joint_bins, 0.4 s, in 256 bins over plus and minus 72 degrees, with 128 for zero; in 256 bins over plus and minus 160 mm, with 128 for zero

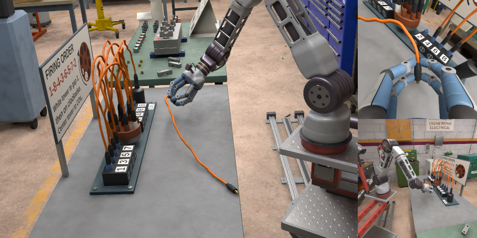R joints 99 30 119 84 51 -74, 416 -566 93, 72 -39 -57, -23 -92 32, 4, tips 18 -8 146, 18 11 146, -18 13 146, -18 -12 146. Torso joints 307. Base. Camera 1684 408 773, -72 -54 -43, -57 82 -8

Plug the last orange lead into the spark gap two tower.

114 133 136 186 142 119 0 128 128 128 128 128 128 128 128 128 128 128 128 128 128 128 128
